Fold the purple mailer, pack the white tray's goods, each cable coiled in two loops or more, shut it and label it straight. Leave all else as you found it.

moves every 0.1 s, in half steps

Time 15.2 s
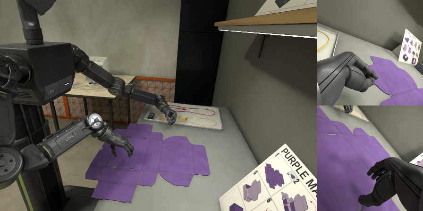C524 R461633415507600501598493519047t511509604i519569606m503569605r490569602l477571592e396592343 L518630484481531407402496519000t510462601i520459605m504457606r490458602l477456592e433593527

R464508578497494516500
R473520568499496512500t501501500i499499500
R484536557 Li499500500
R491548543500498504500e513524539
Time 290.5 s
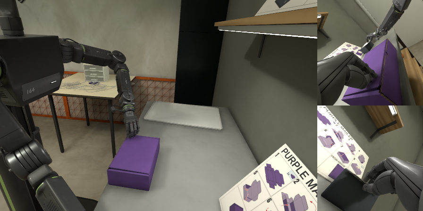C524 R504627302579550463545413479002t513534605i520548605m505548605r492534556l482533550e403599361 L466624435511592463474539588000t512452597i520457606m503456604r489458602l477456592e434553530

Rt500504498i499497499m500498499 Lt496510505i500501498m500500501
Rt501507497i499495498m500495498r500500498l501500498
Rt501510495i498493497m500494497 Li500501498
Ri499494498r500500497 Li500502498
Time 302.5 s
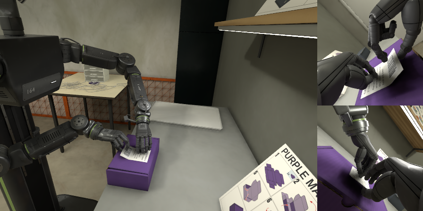C524 R466620406552584487583446484017t512523604i520553605m505553605r491534554l482533549e364611371 L482624406504592462491538592000t512455599i521457604m503458604r489458602l477456592e453552499

R492502505506496547500
R486502505505498537500
R482502503504500528500l501500501
R486502501503500518500
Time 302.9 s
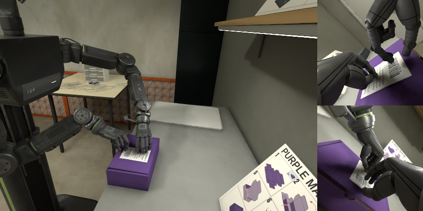C524 R464621407532594490593466484015t513525604i520553605m505553605r491534555l482533550e368611374 L482624406504592462491539592000t512455599i521457604m503458603r489458602l477456592e453552499

hold
R498500498502500504500
hold
hold
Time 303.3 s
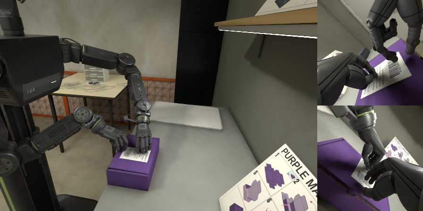C524 R463621407528596491594471483015t513525604i520553605m505553605r491534555l482533550e369611374 L482624406504592462491539592000t512455599i521457604m503458603r489458602l477456592e453552499

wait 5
R502500498
hold
hold
hold
R523486492501486488500t500502500i500498500m500497500 L496494506
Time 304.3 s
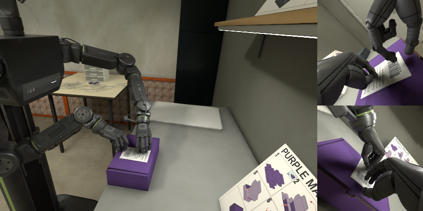C524 R463621407529595491594470484015t513525604i520553605m505552605r491534555l482533550e369611374 L482624406504592462491538592000t512455599i521457604m503458604r489458602l477456592e453552499

R549476488504472472500t500504500i500496500m500495500e528494428 L491474515502498500500t495508503
R583482494505454456500m500495500e546486391 L475468544502492500500t495508502
R602496506506442444500t500504500i500496500m500495500 L456468575500488500500m500498501
R605510514508440442500t500504500i500496500m500495500 L440478598500484500500
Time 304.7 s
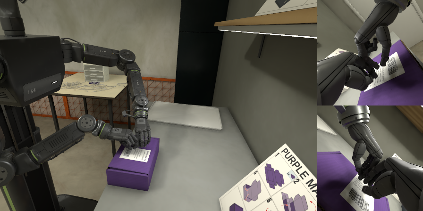C524 R477618407551586503586449505002t513530604i519542603m505546605r491534555l482533550e374609361 L479621414506593463486537592000t512456599i520458604m503459604r489458602l477456592e452548507

R601522512508444446500i501500502m500495500 L428484607500486502500
R569536511507460464500t500504500i501499501e545482465 L434488609500484500500
R536544499t500504500m500498500e521492484 L440494606500484500500t494514504i501498501m500499502
R507538466t500504500e500490468 L452510579500488500500
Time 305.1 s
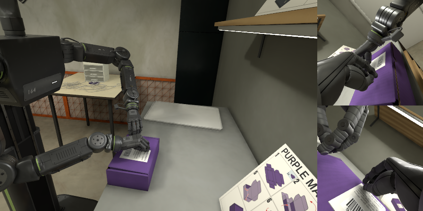C524 R488623409564575517572434520000t513536604i521543605m505543606r491534555l482533550e381606354 L469619431509593463478538590000t512458599i522456605m503460604r489458602l477456592e441547525

R491522437t500502499i499498500m500497499e490484443 L464526547
R483514433t500509496i497492497m499492496r500500499l500500498e484482441 L480540521t494512503
R480510450500500500500t501517490i495485493m498487492r500500497 L489546507i499501499
R476508500t502519489i495484492m498485491 L494536502t500507501i498500500
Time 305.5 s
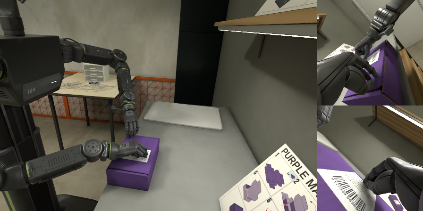C524 R486624400565574518571433520000t513541602i519544606m506543606r491534553l482533549e379604346 L466623435510592463476538589000t507466601i521456605m503457606r489458602l477456592e435551530

R471508542t502514493i497488495m498488493l500500498 Lt501497498i497505498m500504498
R471508544t501508496i498491496m499491495r500500498 Lt504487494i497511495m501508496
R472508520t500502499i498495498m499494497l500500498 Lt506479488i498515492m501511494
R476508474t499500500i500495498m498495498 Lt506481490i498512494
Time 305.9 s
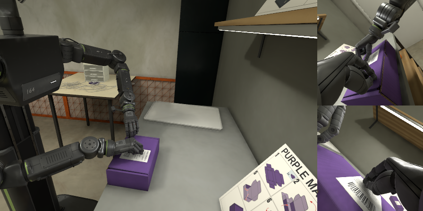C524 R482624405565574518571432520000t514541602i520544606m507543606r492534551l482533546e377605348 L465624435510592463477539589000t508460598i516462602m501457604r489458602l477456592e435552530

R478508446t499500500 Li499511494
R476508468r500500501l500500501e472496476 Lt506483491m503511496
R475508514e477508512 Lt507483491
R472508554e479518541 Li502509495
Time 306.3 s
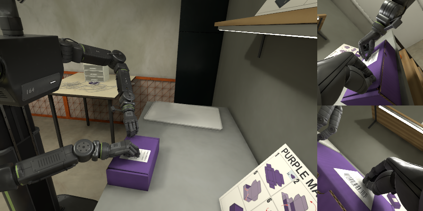C524 R478624402565574518571432520000t513541602i521544606m505543606r492534552l482533547e373605345 L465624435510592463477539589000t508460599i515463602m501457604r489458602l477456592e435552530

R469508568e480520549
R474508526e479510516 Lt506489495i502505498m503508497
R478508474e474496478 Lt505497499i503501500m503506498
R479508454e473490464 Lt503506502i502496502m502504499
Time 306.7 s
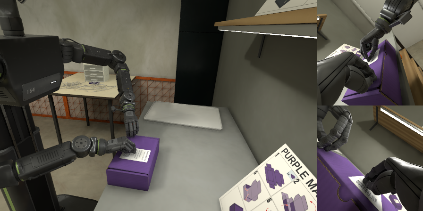C524 R474624405565574518571432520000t514541602i521544606m506544606r492534552l482533547e370607348 L466624435510592463477539589000t510460599i518462602m503455605r489458602l477456592e435552530

R477508464e472492474 Lt502510504i501495503m500504500
R473508508e477504508 Lt501509503
R470508546e479514537
R471510544 Lt503495499i501500500m501507498
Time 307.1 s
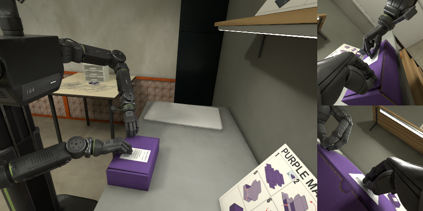C524 R470624406565574518571432520000t513541602i521544606m505544606r492534552l482533547e366606347 L466624435510592463477539589000t509464600i518463603m503456605r489458602l477456592e435552530

R473510516 Lt505484493i500506497m501510496
R476510468 Lt506479489i499509495m501511495
R481508434 Li497508495
R487508437 Lt504488494
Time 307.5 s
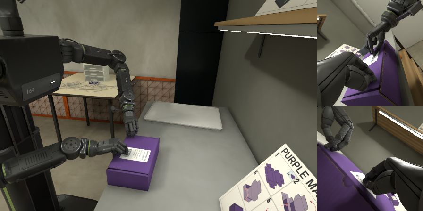C524 R466624402565573518571432520000t514541602i521544606m506544607r492534552l482533547e362606345 L465624435510592463477539589000t510453596i516464602m501457605r489458602l477456592e435552530

R493508457 Li499509495
Li500509496
hold
Lt504493496i500507496m503509496
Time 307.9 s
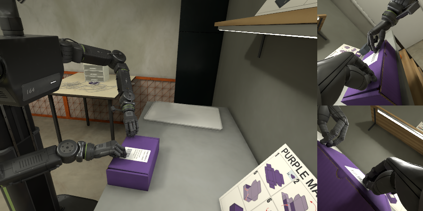C524 R465624399565574519571432520000t514541602i521544606m506544607r492534552l482533547e361604341 L465624435510592463477539589000t510452597i517464602m501457605r489458602l477456592e435552530

Lt503500501i501503498m503507497
Lt502508505i502499500m502505498
Lt500516508i502494502m501503500
Li501494502
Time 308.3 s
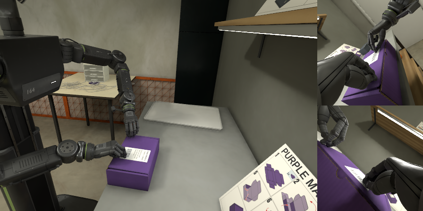C524 R465624399565574518571432520000t514541602i521544606m506544607r492534552l482533547e361604341 L466624435511592463477539589000t512454599i518462602m503456605r489458602l477456592e435552530

Lt499515506
hold
Lt498514505i502496502
Lt498514504
Re515490481
Re537478457 Lt497514504i502496502
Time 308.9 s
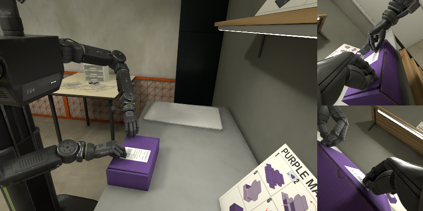C524 R465624399565574518571432520000t514541602i521544606m506544606r492534552l482533547e361604340 L466624435511592463477539589000t512455599i519461603m503456605r489458602l477456592e435552530

Re559464436
Re574454429
Re582446430 Lt496513504i502495503
Re589440437 Lt496513504m500503500
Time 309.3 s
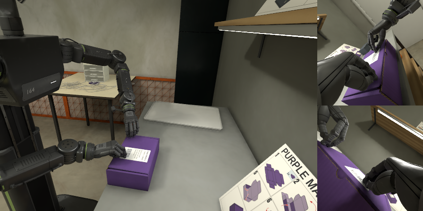C524 R465624399565574518571432520000t513541602i521544606m506544606r492534552l482533547e371597330 L466624435511592463477539589000t512456599i519462603m503457605r489458602l477456592e435552530

Re592436445 Li503494503
Re594434455
Re595432465
Re596430475 Lt496512503
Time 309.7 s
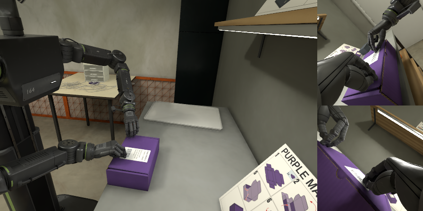C524 R465624399565573518571432520000t513541602i521544606m506544606r492534552l482533547e386587322 L466624435510592463477539589000t512457599i519463603m503457605r489458602l477456592e435552530

Re598428483 Lt495512503i504494503
Re599426493 Lt495512503i504493503
Re602424506 Lt495512503
Re603420518
